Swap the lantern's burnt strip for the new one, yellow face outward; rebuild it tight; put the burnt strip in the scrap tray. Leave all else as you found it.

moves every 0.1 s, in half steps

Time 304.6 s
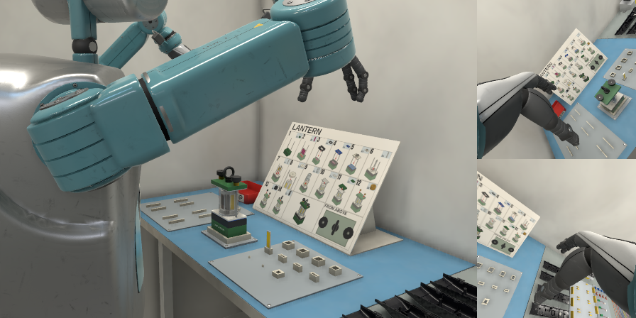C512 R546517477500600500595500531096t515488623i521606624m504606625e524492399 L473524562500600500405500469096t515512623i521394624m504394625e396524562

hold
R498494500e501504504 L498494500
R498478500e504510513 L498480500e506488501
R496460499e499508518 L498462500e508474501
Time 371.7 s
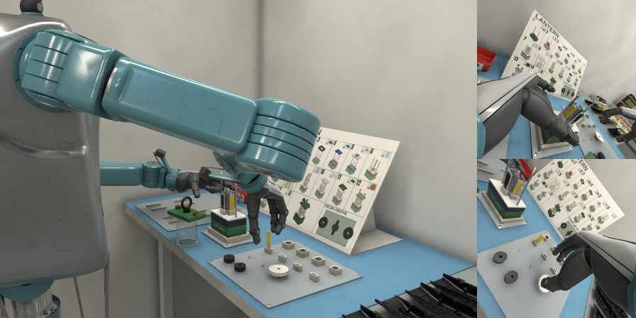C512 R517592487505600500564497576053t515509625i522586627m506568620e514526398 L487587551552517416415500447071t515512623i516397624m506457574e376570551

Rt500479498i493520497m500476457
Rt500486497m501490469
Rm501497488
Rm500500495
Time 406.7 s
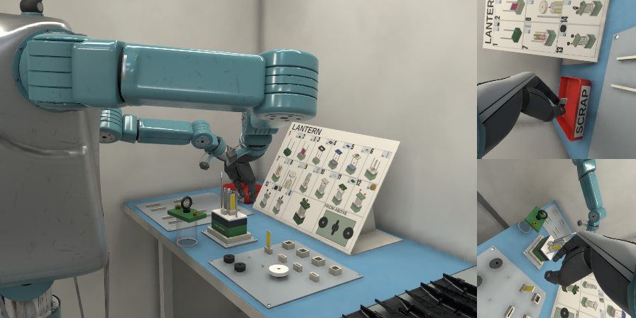C512 R507577511522597513449500586014t515527624i515568626m506543574e518510417 L501596621501584554401509488000t515460624i517448625m507455563e409544570

B522500500
L504504503 B532500500
B530500500
B516500500
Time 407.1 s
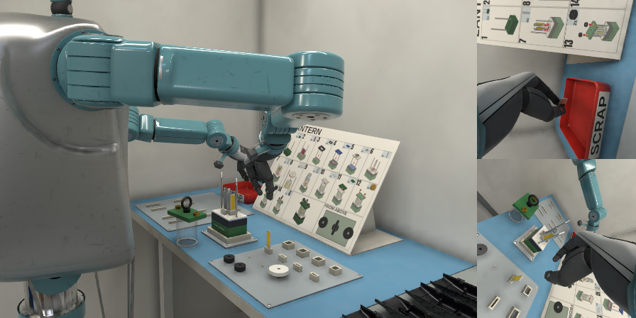C512 R518578518522597513449500586014t515527624i515568626m506543574e528510423 L512597628501584553401509488000t515460624i517448625m507455563e419544576

hold
hold
hold
hold
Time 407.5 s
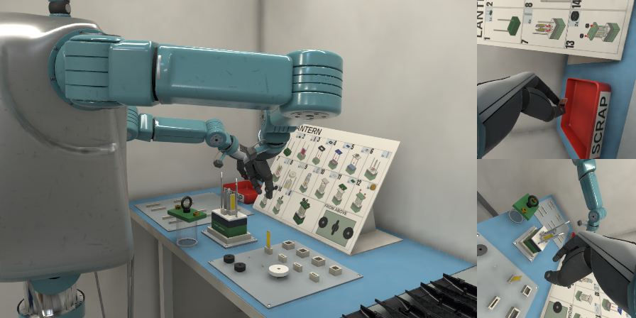C512 R517578517522597513449500586014t515527624i515568626m506543574e528510423 L511596627501584554401509488000t515460624i517448625m507455563e419544577

hold
hold
hold
hold
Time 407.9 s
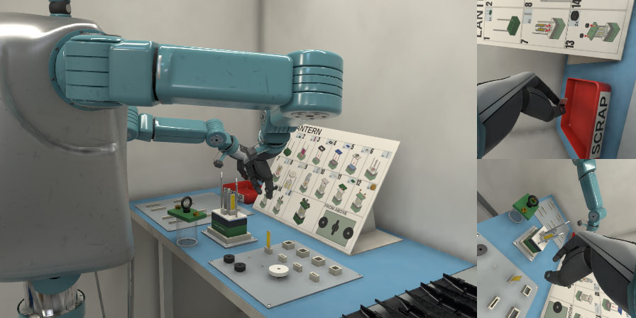C512 R517578517522597513449500586014t515527624i515568626m506543574e528510423 L511596627501584554401509488000t515460624i517448625m507455563e419544577

hold
hold
L499516504
L499534506
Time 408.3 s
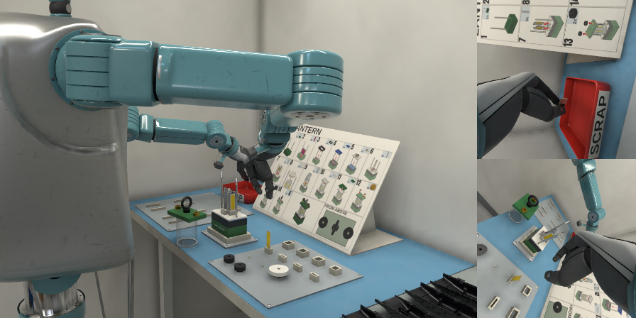C512 R517577517522597513449500586014t515527624i515568626m506543574e528510423 L511599628501584554401509488000t515460624i517448625m507455563e420544576

L499540506
L500534502
L500530500
L500530498
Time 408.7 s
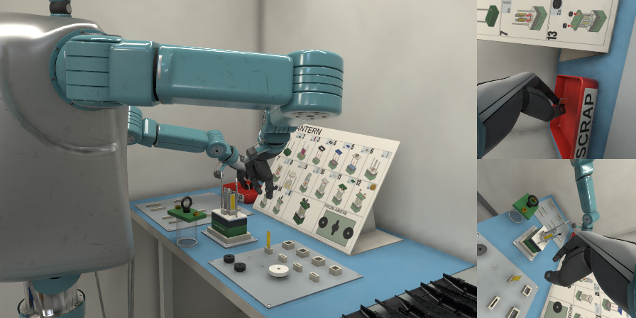C512 R517577517522597513449500586014t515527624i515568626m506543574e528510423 L511606628501584554401509488000t515460624i517448625m507455563e422546574

L500528500
L500526500
L500516500
hold
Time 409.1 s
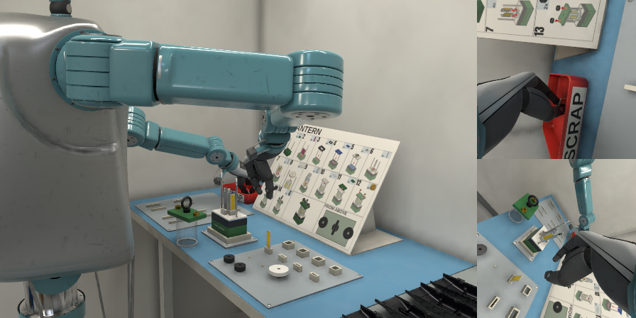C512 R517578517522597513449500586014t515527624i515568626m507543574e528510423 L510610628501584554401509488000t515460624i517448625m507455563e425547571

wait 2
Lt501494498i501505498
Lt500499500i500501500
Lt500501500i500499500
Lt500502500i500499500
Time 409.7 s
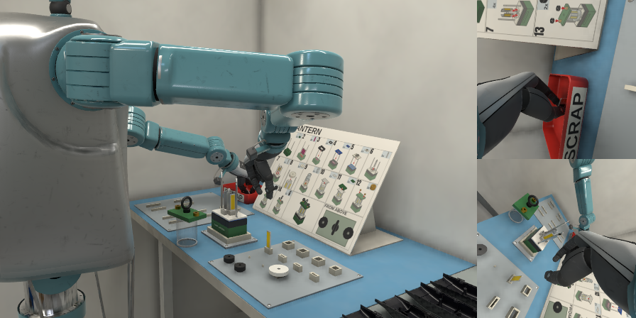C512 R517578517522597513449500586014t515527624i515568626m506543574e528510423 L511610628501584554401509488000t515462624i516446626m507455563e425547571

Lt500502500i500498500
Lt500503500i499497500
Lt500509500i499490500m500502503
Lt500514500i499485500m500503505
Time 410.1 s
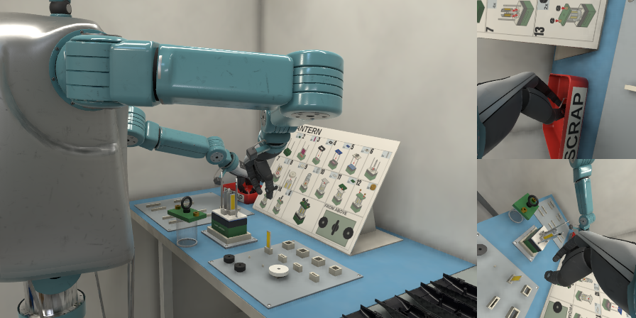C512 R517578517522597513449500586014t515527624i515568626m506543574e528510423 L511610628501584554401509488004t515468624i516440625m507456565e425547571

Li499486500m500501507
hold
Lm500500503
Lm500500502
Lm500500502
Lm499500502
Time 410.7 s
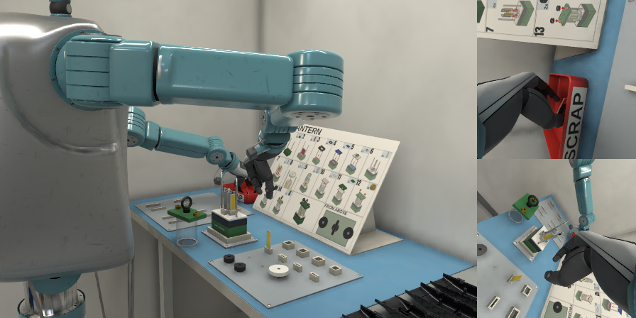C512 R517578517522597513449500586014t515527624i515568626m507543574e528510423 L511610628501584554401509488019t515477624i515429625m507457571e425547571

Lm499500502
hold
L500488500m500499502
L500468500
L498450500
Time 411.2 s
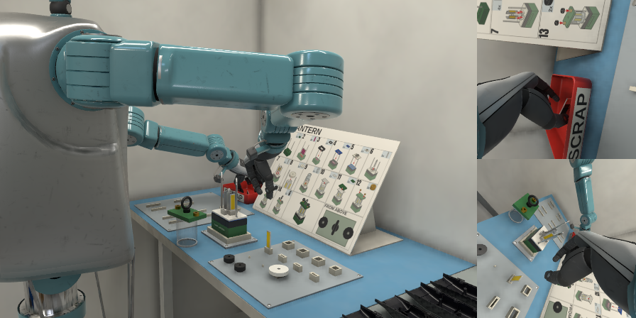C512 R517578517522597513449500586014t515527624i515568626m506543574e528510423 L511608628501584554401509488020t515478624i515428626m506457574e423546573

L497442495
L495444491494498499500
L491454482483496495500
L488462476473496492500
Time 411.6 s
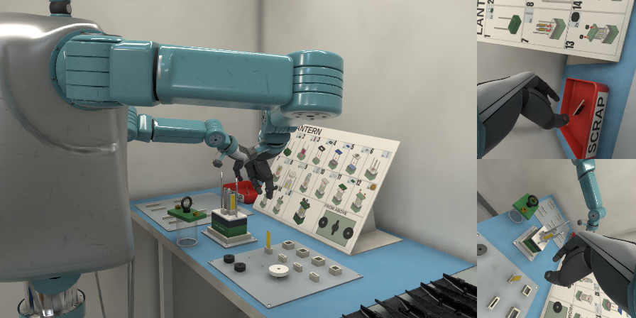C512 R517578517522597513449500586014t515527624i515568626m507543574e528510423 L510596626502587549401510487020t515478624i515428626m506457574e417545577

L483470469467494491500
L481472467463494490500
L480476462461494490500
L480476462463494488500
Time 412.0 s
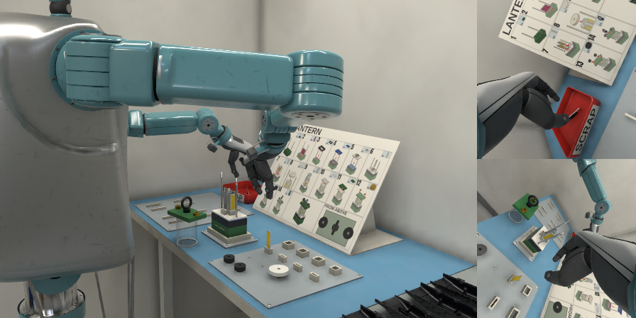C512 R517578517522597513449500586014t515527624i515568626m506543574e528510423 L506590618507596526403513480020t515478624i515428626m506457574e410544581

L480474462463494488500
L480476462463496490500
L480478460463496490500e466496511
L481482456463494490500
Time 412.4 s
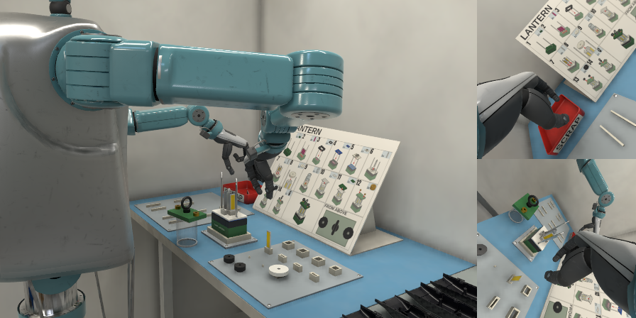C512 R517578517522597513449500586014t515527624i515568626m506543574e528510423 L502585609515599501405515473020t515478624i515428626m506457574e403544583

L481486454463494488500
L484492451463494488500
L484496449463494490500
L485500443463494490500
